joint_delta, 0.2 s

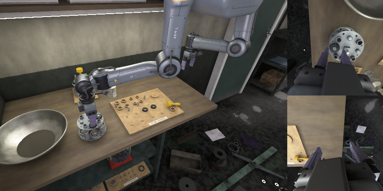R joints -19 -1 -5 108 69 -87 -65, 274 -281 1001, 0 0 -100, 0 -100 0, 94. L joints -2 -7 56 89 15 -82 9, 228 528 953, 0 0 -100, 98 -17 0, 42. Torso joints 739. Base. Camera -345 695 1519, 60 -53 -60, -63 -77 4

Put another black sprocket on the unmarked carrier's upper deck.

R500499500500500501500500 L490497494518475489525500 B500500500
